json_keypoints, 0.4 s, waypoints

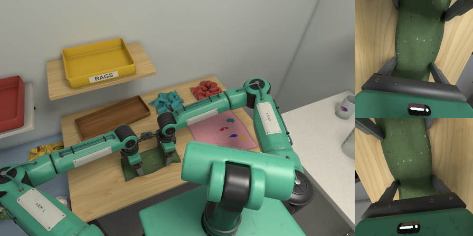R 497 -20 17, 1 12 -99, 100 -1 1, 93. L 496 103 17, 0 -10 -100, -100 0 0, 93. Base. Camera -68 157 921, 61 -27 -74, -39 -92 1
{"right": {"points": [495.9, -34.1, 136.6, 440.1, -19.7, 17.1, 553.2, -20.4, 17.7]}, "left": {"points": [495.7, 115.2, 135.9, 439.2, 103.4, 16.5, 552.3, 103.3, 16.6]}, "base": [0.0, 0.0, 0.000]}

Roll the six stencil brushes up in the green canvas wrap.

{"right": {"points": [496.5, -33.8, 140.7, 436.6, -20.5, 21.3, 556.6, -19.5, 21.6]}, "left": {"points": [496.9, 115.6, 140.9, 436.7, 103.8, 21.6, 556.7, 103.7, 21.4]}, "base": [0.1, 0.2, 0.000]}
